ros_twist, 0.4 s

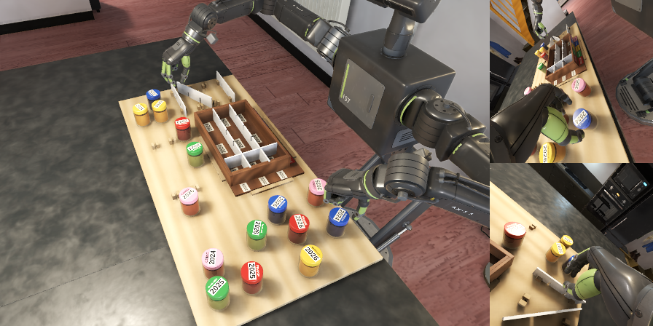R 528 -393 113, 8 1 -100, 99 9 8, 13, tips 15 33 124, 24 61 125, 6 61 125, -10 40 66, -21 39 59. L 327 273 114, 0 1 -100, -27 96 0, 39, tips 15 -10 124, 15 -84 125, 6 -44 74, -10 -40 66, -21 -39 60. Base. Camera 741 654 759, -29 -65 -70, -92 40 0

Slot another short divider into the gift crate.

right_twist: {linear: {x: 0.011, y: -0.040, z: -0.003}, angular: {x: -0.01, y: 0.00, z: -0.16}}
right_gripper: {position: 0.013}
right_thumb: {thumb_x: 0.000, thumb_y: 0.000, thumb_z: 0.000}
right_index: {index_x: 0.000, index_y: 0.000, index_z: 0.000}
right_middle: {middle_x: 0.000, middle_y: 0.000, middle_z: 0.000}
right_ring: {ring_x: 0.000, ring_y: 0.000, ring_z: 0.000}
right_little: {little_x: 0.000, little_y: 0.000, little_z: 0.000}
left_twist: {linear: {x: 0.000, y: -0.001, z: 0.000}, angular: {x: 0.00, y: 0.00, z: 0.00}}
left_gripper: {position: 0.039}
left_thumb: {thumb_x: 0.000, thumb_y: 0.000, thumb_z: 0.000}
left_index: {index_x: 0.000, index_y: 0.000, index_z: 0.000}
left_middle: {middle_x: 0.000, middle_y: 0.000, middle_z: 0.000}
left_ring: {ring_x: 0.000, ring_y: 0.000, ring_z: 0.000}
left_little: {little_x: 0.000, little_y: 0.000, little_z: 0.000}
cmd_vel: {linear: {x: 0.000, y: 0.000}, angular: {z: 0.000}}
